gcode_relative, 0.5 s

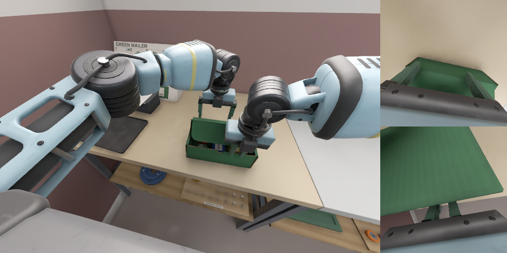R 458 -83 90, 9 2 -100, 0 -100 -2, 20. L 622 0 90, 1 0 -100, 1 -100 0, 110. Base. Head 12 45. Camera 202 16 435, 69 15 -71, 21 -98 0

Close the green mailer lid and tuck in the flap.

T1 G91 G1 X0.4 Y0.0 Z-0.4
T2 G91 G1 X-31.1 Y18.6 Z53.8 A0.1 B-0.1 C0.4 S45.7
